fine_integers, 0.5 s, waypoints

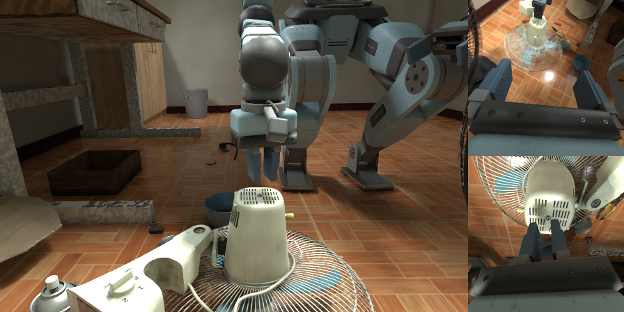R 596 -340 302, 0 0 -100, 28 -96 0, 18. L 420 27 488, 32 -85 -42, -93 -36 3, 94. Camera 1040 -376 471, -95 -2 -30, -2 100 -2
59579,-34012,30193,31058,4462,-87,1751,41987,2708,48784,18434,-12334,11582,9400

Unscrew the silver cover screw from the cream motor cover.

59731,-34344,26886,31101,4070,-71,1751,41995,2714,48798,18431,-12332,11583,9400
